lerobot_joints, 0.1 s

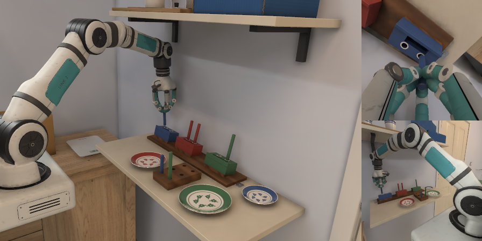R joints -22 40 65 -2 71 -48, 691 242 143, 7 -1 -100, 33 94 1, 7, tips 0 -12 146, 12 -4 146, 7 9 146, -6 9 147, -10 -3 146. Torso joints 671. Base. Camera -74 -838 534, 59 74 -32, 79 -61 4
{"j1.pos": -21.6, "j2.pos": 39.9, "j3.pos": 65.2, "j4.pos": -2.2, "j5.pos": 71.2, "j6.pos": -48.3, "grip.pos": 4, "thumb_x.pos": 0.0, "thumb_y.pos": -12.0, "thumb_z.pos": 145.9, "index_x.pos": 11.9, "index_y.pos": -4.0, "index_z.pos": 146.4, "middle_x.pos": 7.0, "middle_y.pos": 9.2, "middle_z.pos": 146.0, "ring_x.pos": -6.0, "ring_y.pos": 8.6, "ring_z.pos": 146.6, "little_x.pos": -10.2, "little_y.pos": -3.5, "little_z.pos": 146.5, "t1.pos": 670.9, "forward.pos": 0.0, "left.pos": 0.0, "turn_left.pos": 0.0}

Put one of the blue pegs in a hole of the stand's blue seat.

{"j1.pos": -21.4, "j2.pos": 40.5, "j3.pos": 64.7, "j4.pos": -2.1, "j5.pos": 70.8, "j6.pos": -48.5, "grip.pos": 0, "thumb_x.pos": 0.0, "thumb_y.pos": -4.3, "thumb_z.pos": 141.7, "index_x.pos": 0.8, "index_y.pos": -0.8, "index_z.pos": 140.2, "middle_x.pos": -0.1, "middle_y.pos": -0.7, "middle_z.pos": 139.0, "ring_x.pos": 1.0, "ring_y.pos": -1.1, "ring_z.pos": 140.1, "little_x.pos": 2.3, "little_y.pos": 0.3, "little_z.pos": 138.7, "t1.pos": 670.9, "forward.pos": 0.0, "left.pos": 0.0, "turn_left.pos": 0.0}
